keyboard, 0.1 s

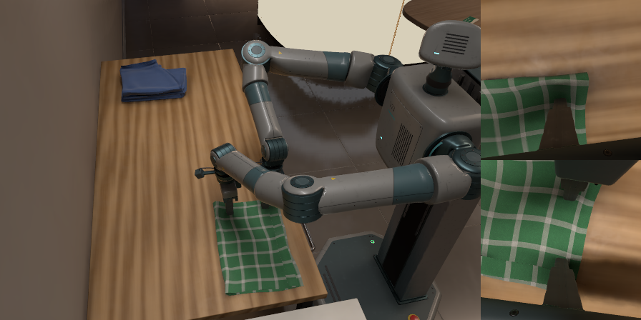R 92 1157 1004, -7 100 -2, -20 0 98, 0. L -31 1158 976, 5 100 1, -20 0 98, 0. Base. Camera 1972, 0 68 73, 100 0 0

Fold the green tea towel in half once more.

R> d4 w1
